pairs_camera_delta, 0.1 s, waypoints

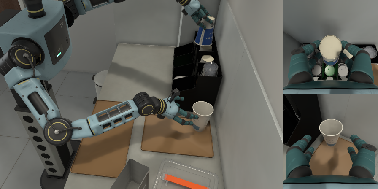R 184 68 985, 80 15 58, 38 63 -68, 96, tips 19 -56 131, 19 56 131, -19 56 132, -19 -56 131. L 312 -351 1132, 74 57 36, -13 65 -75, 46, tips 19 31 130, 19 -31 131, -19 -32 131, -19 32 131. Base. Camera 855, 0 -74 -67

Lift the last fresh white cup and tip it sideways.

R: position x=+0 y=-1 z=+0 rotation rx=+0.1 ry=+0.0 rz=+0.1 grip=-1 thumb thumb_x=+0 thumb_y=+0 thumb_z=+0 index index_x=+0 index_y=+0 index_z=+0 middle middle_x=+0 middle_y=+0 middle_z=+0 ring ring_x=+0 ring_y=+0 ring_z=+0 | L: position x=+12 y=+1 z=-2 rotation rx=+0.4 ry=+0.5 rz=-1.1 grip=-15 thumb thumb_x=+0 thumb_y=-2 thumb_z=+0 index index_x=+0 index_y=+4 index_z=-1 middle middle_x=+0 middle_y=+4 middle_z=-1 ring ring_x=+0 ring_y=-3 ring_z=+0 | base forward=+0 left=+0 turn_left=+0.0
